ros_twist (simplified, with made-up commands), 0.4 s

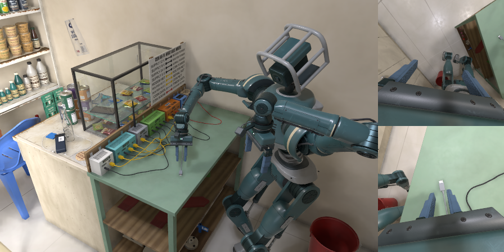R 453 -171 854, 11 41 -90, 96 -28 -1, 29. L 307 281 1174, 0 0 -100, 0 -100 0, 110. Base. Camera 750 984 1800, -24 -81 -53, -96 27 2

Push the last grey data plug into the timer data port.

right_twist: {linear: {x: 0.017, y: 0.040, z: -0.079}, angular: {x: -0.01, y: -0.02, z: -0.02}}
right_gripper: {position: 0.029}
left_twist: {linear: {x: 0.000, y: 0.000, z: 0.000}, angular: {x: 0.00, y: 0.00, z: 0.00}}
left_gripper: {position: 0.110}
cmd_vel: {linear: {x: 0.000, y: 0.000}, angular: {z: 0.000}}
